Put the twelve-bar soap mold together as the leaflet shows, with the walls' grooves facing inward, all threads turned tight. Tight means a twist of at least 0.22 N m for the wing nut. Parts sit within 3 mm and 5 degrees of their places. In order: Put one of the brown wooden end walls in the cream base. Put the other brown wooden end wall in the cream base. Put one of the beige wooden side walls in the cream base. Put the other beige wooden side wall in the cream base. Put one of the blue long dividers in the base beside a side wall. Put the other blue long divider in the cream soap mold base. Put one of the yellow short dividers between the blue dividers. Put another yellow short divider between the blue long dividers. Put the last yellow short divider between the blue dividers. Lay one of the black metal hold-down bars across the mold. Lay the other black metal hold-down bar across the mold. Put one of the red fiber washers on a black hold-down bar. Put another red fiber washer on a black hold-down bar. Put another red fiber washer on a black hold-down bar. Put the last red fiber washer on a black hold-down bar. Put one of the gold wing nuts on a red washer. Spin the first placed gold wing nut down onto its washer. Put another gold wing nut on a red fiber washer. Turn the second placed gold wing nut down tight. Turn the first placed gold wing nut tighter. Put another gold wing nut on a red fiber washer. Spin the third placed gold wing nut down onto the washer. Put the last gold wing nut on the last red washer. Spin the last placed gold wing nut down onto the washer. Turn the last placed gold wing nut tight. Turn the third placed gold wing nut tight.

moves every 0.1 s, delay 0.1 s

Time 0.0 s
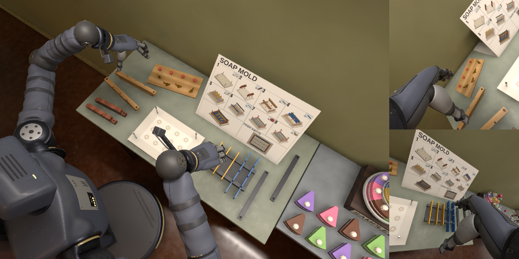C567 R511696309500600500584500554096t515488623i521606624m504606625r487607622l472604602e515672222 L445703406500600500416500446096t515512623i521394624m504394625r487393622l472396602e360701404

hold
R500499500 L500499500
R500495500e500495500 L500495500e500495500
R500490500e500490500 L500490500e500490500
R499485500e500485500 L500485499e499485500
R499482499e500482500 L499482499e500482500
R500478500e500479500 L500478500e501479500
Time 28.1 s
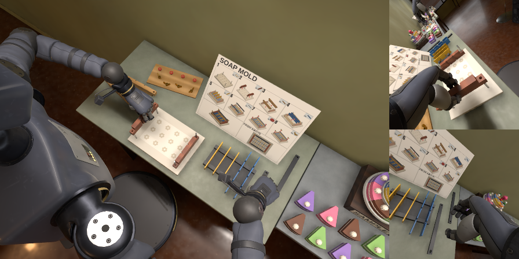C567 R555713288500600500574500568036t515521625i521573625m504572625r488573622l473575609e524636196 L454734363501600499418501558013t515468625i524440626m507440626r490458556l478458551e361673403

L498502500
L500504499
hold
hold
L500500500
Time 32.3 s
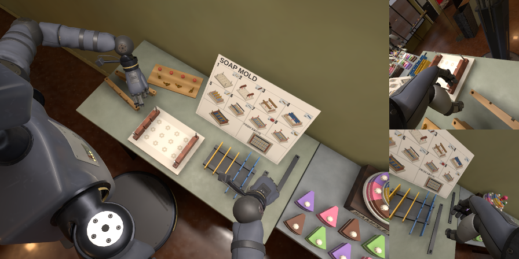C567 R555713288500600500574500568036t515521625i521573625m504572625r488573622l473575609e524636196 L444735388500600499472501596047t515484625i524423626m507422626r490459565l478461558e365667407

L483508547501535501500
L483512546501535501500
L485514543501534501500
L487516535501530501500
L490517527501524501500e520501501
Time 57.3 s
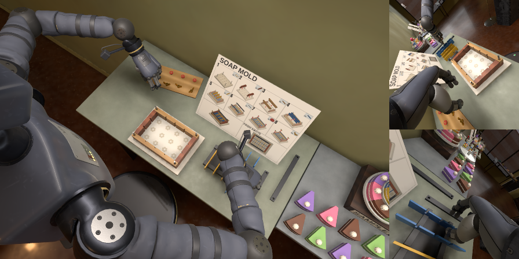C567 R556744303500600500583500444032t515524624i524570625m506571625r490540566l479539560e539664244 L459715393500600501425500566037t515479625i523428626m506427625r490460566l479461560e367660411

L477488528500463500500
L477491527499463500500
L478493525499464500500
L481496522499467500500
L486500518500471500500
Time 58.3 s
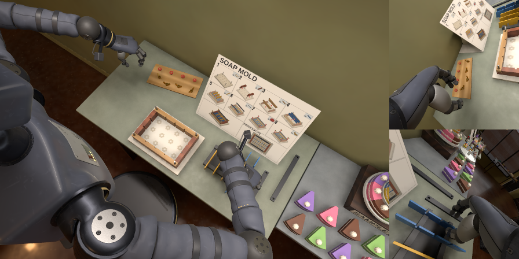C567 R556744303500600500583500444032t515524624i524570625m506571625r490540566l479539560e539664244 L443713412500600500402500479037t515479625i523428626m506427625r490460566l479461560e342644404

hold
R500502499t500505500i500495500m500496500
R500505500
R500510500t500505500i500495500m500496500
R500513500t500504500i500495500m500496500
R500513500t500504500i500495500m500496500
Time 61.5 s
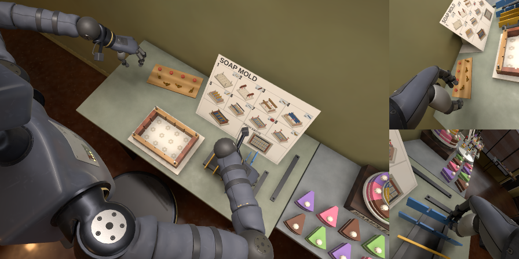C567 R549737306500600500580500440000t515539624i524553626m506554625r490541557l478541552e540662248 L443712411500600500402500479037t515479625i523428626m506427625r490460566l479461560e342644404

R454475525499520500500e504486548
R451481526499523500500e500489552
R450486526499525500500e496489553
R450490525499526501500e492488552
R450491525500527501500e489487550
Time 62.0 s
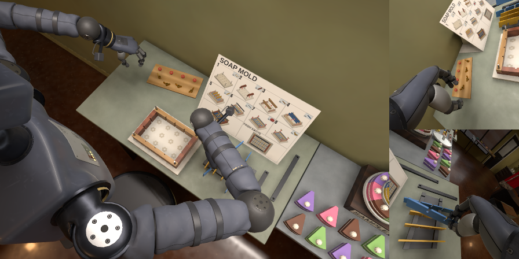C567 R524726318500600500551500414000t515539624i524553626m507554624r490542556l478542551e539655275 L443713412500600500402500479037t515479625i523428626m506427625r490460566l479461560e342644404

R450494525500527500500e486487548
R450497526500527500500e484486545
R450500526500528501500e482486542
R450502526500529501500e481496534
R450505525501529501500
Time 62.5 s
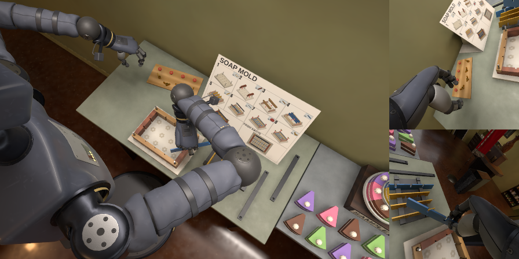C567 R500723330500600500509500400000t515539624i524553626m507554624r490542556l478542551e532649294 L443713412500600500402500479037t515479625i523428626m506427625r490460566l479461560e342644404

R450508525501529501500
R453512523500529500500
R457515522500528500500
R465519518501524501500e484525506
R475521513501518501500
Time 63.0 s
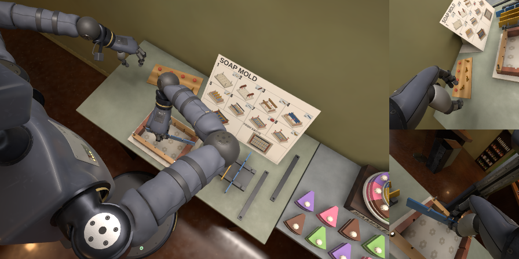C567 R473729344500600499455499411000t515539624i524553626m507554624r490542556l478542551e520660305 L443713412500600500402500479037t515479625i523428626m506427625r490460566l479461560e342644404

R486519506501511500500
R494514502
R499508501
R500503500
hold
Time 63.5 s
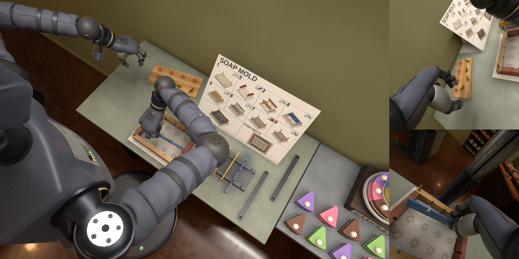C567 R468736346500600500443500418000t515539624i524553626m507554624r490542556l478542551e517664306 L443713412500600500402500479037t515479625i523428626m506427625r490460566l479461560e342644404

hold
R500500500500501500500
R500501500499502500500
R500503500498504500500
R500504500498506500500
R500503501498505500500
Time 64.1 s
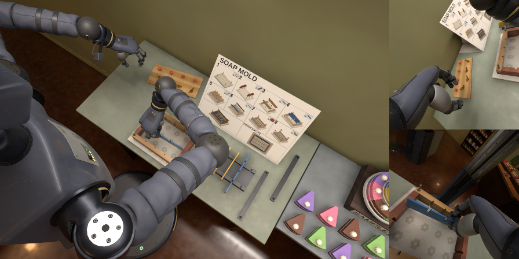C567 R468737346500600498440499420000t515539624i524553626m507554624r490542556l478542551e517666306 L443713412500600500402500479037t515479625i523428626m506427625r490460566l479461560e342644404

R500502500499503500500t503511496i498493498m499495498r500501500
hold
hold
hold
R501500500499500499500
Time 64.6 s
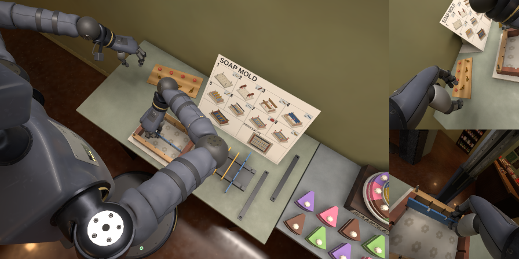C567 R468738346500600497436498423000t515539624i524553626m506554625r490543556l478542551e517666305 L443713412500600500402500479037t515479625i523428626m506427625r490460566l479461560e342644404

R501501501497499499500
R500502501497498499500
R500504500
R500505500
R500505499
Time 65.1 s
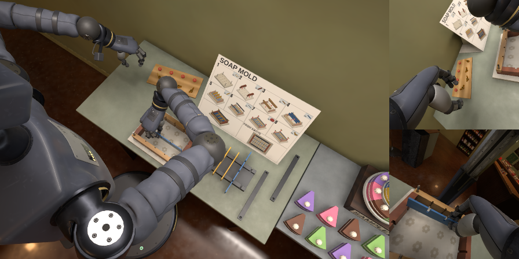C567 R468739346501600494438496422000t515539624i524553626m506554625r490543556l478542551e515666307 L443713412500600500402500479037t515479625i523428626m506427625r490460566l479461560e342644404

R500504499
hold
hold
hold
R500502500
R500505500
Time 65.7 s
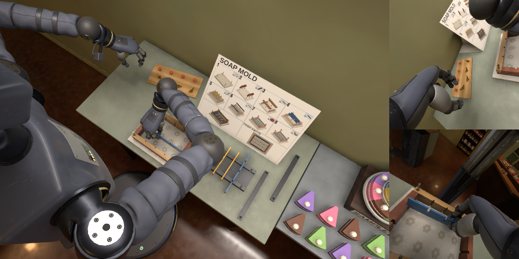C567 R468741346501600494438496422000t515539624i524553626m506554625r490543556l478542551e514667307 L443713412500600500402500479037t515479625i523428626m506427625r490460566l479461560e342644404

R500509500
R500513500
R500514500499500500500
R500513500e493512499
R500509500e494512497
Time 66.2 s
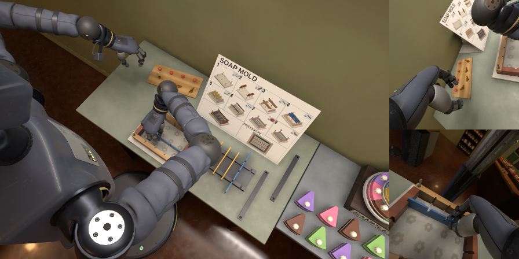C567 R468746346501600493438495422000t515539624i524553626m506554625r490543556l478542551e512670307 L443713412500600500402500479037t515479625i523428626m506427625r490460566l479461560e342644404

R500506500e496509497
R500502500e498504499
hold
Rt501511496
hold
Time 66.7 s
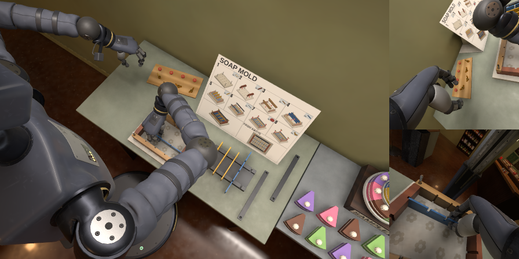C567 R468749346501600493438495422000t515539624i524552626m506554625r490543556l478542551e510674306 L443713412500600500402500479037t515479625i523428626m506427625r490460566l479461560e342644404

Rt501508498i499495498m500497499
Rt501503499i500498499m500499499
Rt500499500i500501500m500501500e499504498
Rt500498500i500502500m500502500
R500498500t500497500i499504500m500504500
R500492501t500496500i500504500m500505500
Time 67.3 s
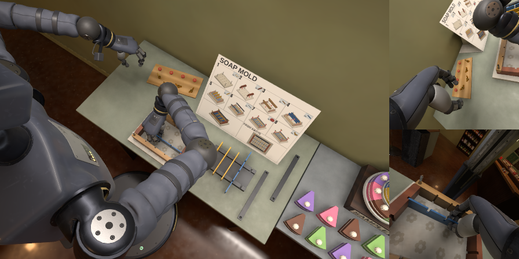C567 R468749346501600493438495422004t515537624i524554626m506556625r490543556l478542551e510675306 L443713412500600500402500479037t515479625i523428626m506427625r490460566l479461560e342644404

R500485501t500489500i500516500m500512500r500498503l500498504
R504474499t500488500i500516500m500512501r500497504l500499503
R511465496500499500500i499512499r500498506l501498506
R525464489500493500500l501500503
R538469482500485500500i500500499l500500503
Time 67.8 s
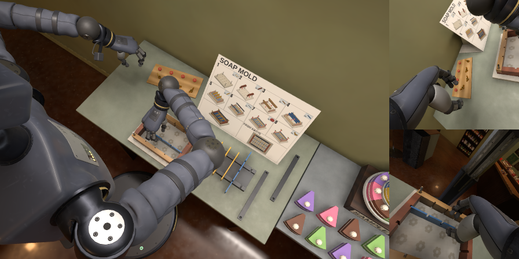C567 R473734345502600494441496419032t515524624i523571625m506570625r490540562l478540556e518667304 L443713412500600500402500479037t515479625i523428626m506427625r490460566l479461560e342644404

R546477478500479501500r500500502l500500502
R550484476500474501500r500500502
R551491474501471501500r500500502e523472484
R551495474501470500500r500500502l501500501e522460487
R551498474501470500500r500500502e519462487
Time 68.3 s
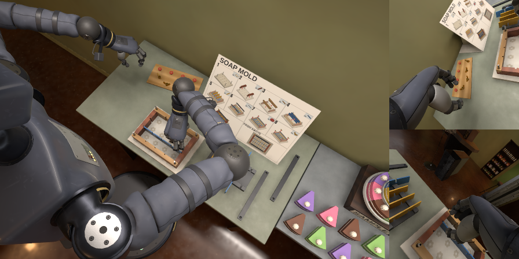C567 R496727333502600497479497402032t515523624i524570625m506570626r490540564l478540558e528657296 L443712412500600500402500479037t515479625i523428626m506427625r490460566l479461560e342644404

R551501475500469501500e517473481
R550505474500469501500l500499501e516483475
R550508474500469501500e515486472
R549511475500468501500
R548514476500468501500e513494465
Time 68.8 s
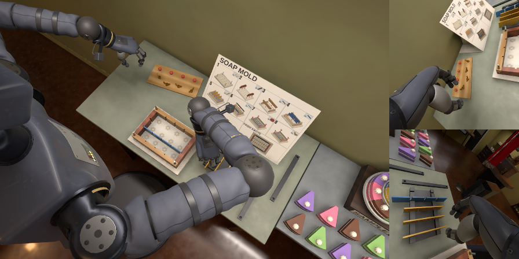C567 R526730319502600500541499409032t515523624i524570625m506570626r490540566l478539560e540642281 L443713412500600500402500479037t515479625i523428626m506427625r490460566l479461560e342644404

R546518477500468501500
R542521478500470501500
R534522483500474501500e506502471
R525522488500479500500e503512475
R514520493500488500500e501513484
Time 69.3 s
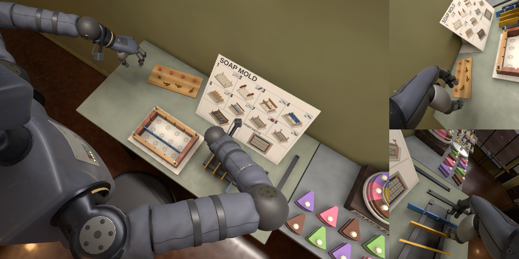C567 R545739310499600500578500438032t515523624i524570625m506570626r490540566l478539560e544641267 L443712412500600500402500479037t515479625i523428626m506427625r490460566l479461560e342644404

R506515497
R502508499501499500500
hold
hold
hold
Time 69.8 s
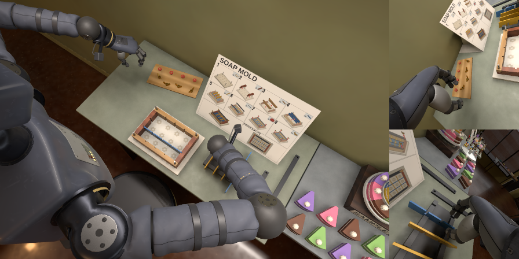C567 R548744308499600500583501444032t515523624i524570625m506570626r490540566l478539560e544646263 L443713412500600500402500479037t515479625i523428626m506427625r490460566l479461560e342644404

R500502500t500504500i500497500m500495500
R500505501t500505500i500496500
R499510501t500505500m500494500
R499513500t500505500i500496501m500494500
R499514499t500504500i500496501m500494500
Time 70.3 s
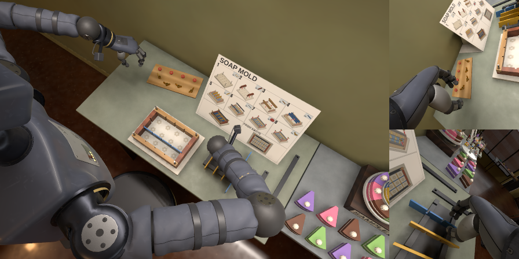C567 R548747308499600500583501444023t515528624i524566625m506564626r490540566l478539560e543647264 L443713412500600500402500479037t515479625i523428626m506427625r490460566l479461560e342644404

R499512500500500499500t500504500i500495500m500494500
R499509500t500504500i500493500m500494500
R500505500t500504500i500493500m500494500
Rt500504500i500494500m500494500
Rt500505500i500493499m500494499
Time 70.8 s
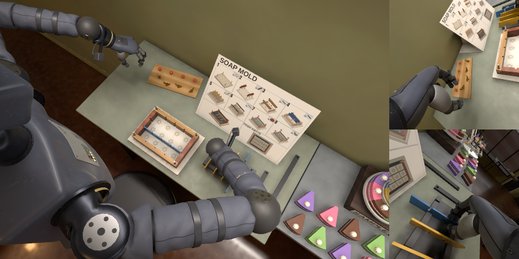C567 R547752308500600500583500444008t515534624i524558626m506555626r490540566l478539560e542651266 L443713412500600500402500479037t515479625i523428626m506427625r490460566l479461560e342644404

R500500500t500505500i500493499
Rt500501499i500497499m500498499
Rt500505498i499499499m500497498r500500499l501500499
Rt501509496i499498498m499495497r500500497l501500497
Rt501512496i499497498m499494497
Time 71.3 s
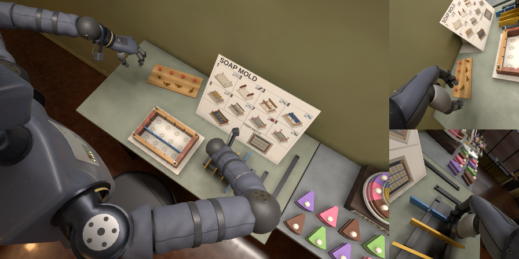C567 R547752308500600500583500444002t515536624i524553625m507552625r490540566l479539559e542651266 L443713412500600500402500479037t515479625i523428626m506427625r490460566l479461560e342644404

Rr500500497
Rt501510497r500500497l501501497
Rt501509497
R500499500r500500497
R500493500r500500497l500500498
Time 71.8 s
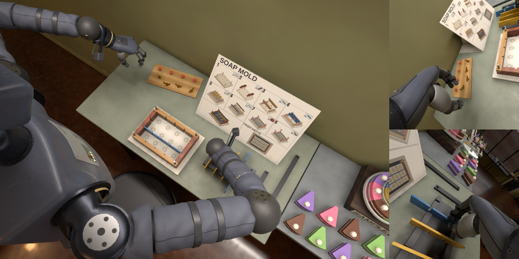C567 R547752308500600500583500444000t515537624i524553624m506552625r490540561l479540555e542651266 L443712412500600500402500479037t515479625i523428626m506427625r490460566l479461560e342644404

R499486501
R496475503r500501497l500500498
R490466506500502500500
R478465514500507500500
R465470522499513500500i499496499r500501499l500501499
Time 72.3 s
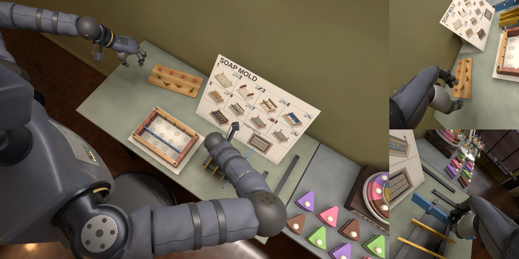C567 R544740310500600501581500442000t515538624i524553624m506552625r490541557l479540552e544645264 L443712412500600500402500479037t515479625i523428626m506427625r490460566l479461560e342644404

R457478528499520500500
R455484531500525500500
R454489531500527500500r499501499l500501499e484510543
R454491530500528500500e481503546
R453494529500529501500e479499545
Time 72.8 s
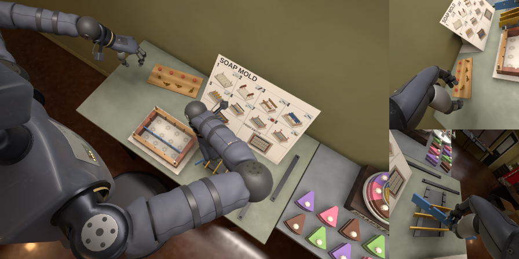C567 R521730325501600500552500414000t515538624i524553625m506552625r490542556l478541551e539647282 L443712412500600500402500479037t515479625i523428626m506427625r490460566l479461560e342644404

R454496530500530501500e478498541
R454498530500530500500
R455499530500530500500
R455501529501530501500
R456502529501531500500
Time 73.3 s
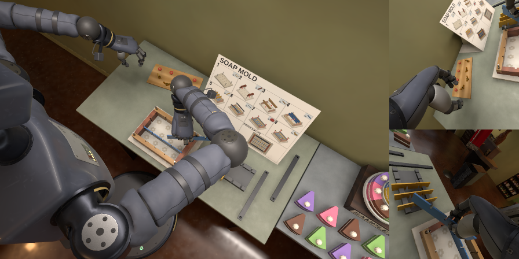C567 R497729341500600499499499400000t515538624i524553625m506552625r490542556l478542551e526650302 L443713412500600500402500479037t515479625i523428626m506427625r490460566l479461560e342644404

R458505527501531500500
R460507526501530500500
R468510521501526500500e485522504
R478511515501520500500e488527499
R489513507500512501500e491523496
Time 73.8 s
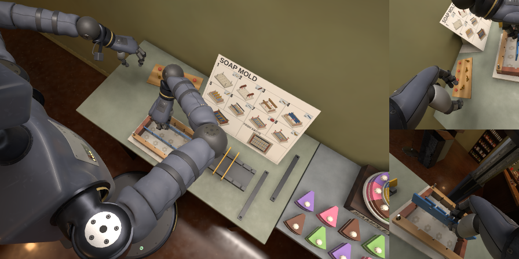C567 R475733355500600499446500416000t515538624i524553625m506552625r490542556l478542551e514662310 L443713412500600500402500479037t515479625i523428626m506427625r490460566l479461560e342644404

R496511502e493515498
R499507500501500500500e497507498
hold
hold
hold
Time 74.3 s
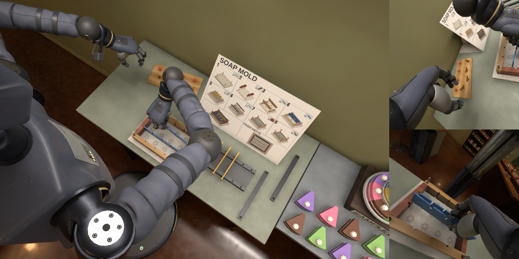C567 R474736355500600500443500418000t515538624i524553625m506552625r490542556l478542551e512666309 L443713412500600500402500479037t515479625i523428626m506427625r490460566l479461560e342644404

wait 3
R501500500
hold
Rt499509497r500501500
hold
hold
R500500500499499500500
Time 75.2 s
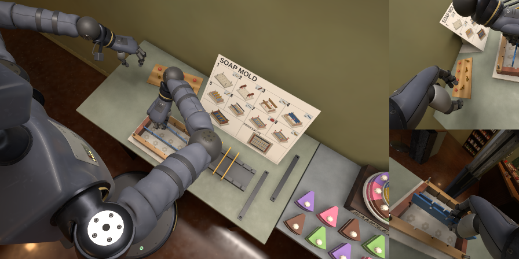C567 R474736355500600500443500418000t515538624i524553625m506552625r490543556l478542551e512666309 L443713412500600500402500479037t515479625i523428626m506427625r490460566l479461560e342644404

R499501499498498500500
R499503499498496500500
R499504499497495500500
R499503499497496500500
R500502499498498499500
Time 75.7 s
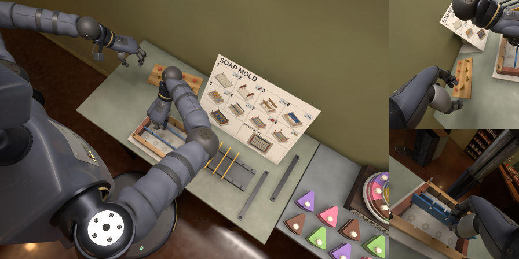C567 R474737355500600497448497415000t515538624i524553625m506552625r490543556l478542551e510667311 L443713412500600500402500479037t515479625i523428626m506427625r490460566l479461560e342644404

hold
hold
hold
hold
R500501501
R501503501
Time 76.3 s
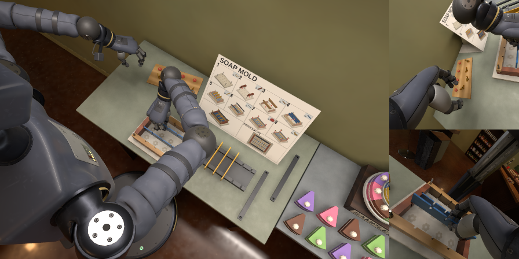C567 R474738355501600495449496414000t515538624i524553625m506552625r490543556l478542551e509667312 L443713412500600500402500479037t515479625i523428626m506427625r490460566l479461560e342644404

R500505500
R500505499
R500505499
R500504499
R500502500
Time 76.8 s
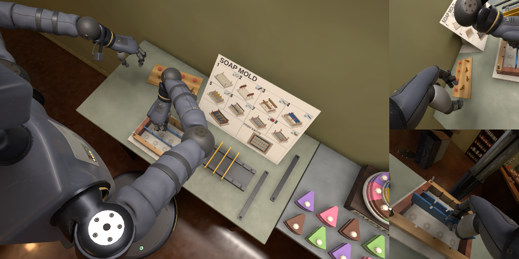C567 R474740355501600495449496414000t515538624i524553625m506552625r490543556l478542551e508668312 L443713412500600500402500479037t515479625i523428626m506427625r490460566l479461560e342644404

hold
hold
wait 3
R500497499
R500495500
R500494500
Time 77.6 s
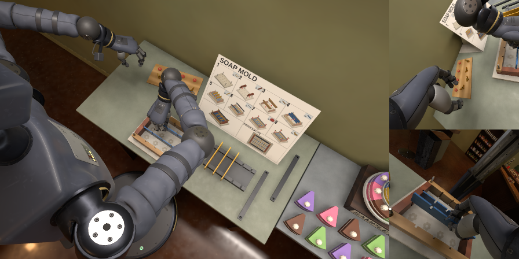C567 R474740355501600495449496414000t515538624i524553625m506552625r490543556l478542551e508667312 L443713412500600500402500479037t515479625i523428626m506427625r490460566l479461560e342644404

R500496499
R500498499499501501500
R500500500
R501502501
R500502501
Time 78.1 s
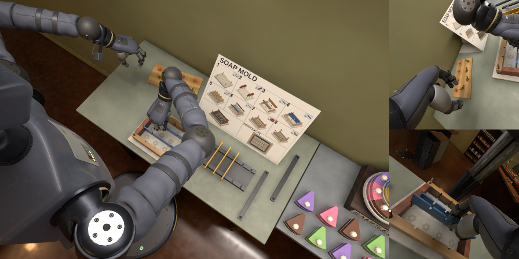C567 R474739355500600494448495415000t515538624i524553625m506552625r490543556l478542551e508667312 L443713412500600500402500479037t515479625i523428626m506427625r490460566l479461560e342644404

R499501501t500508498
R498500500
R498500498
R499501497
R501501497
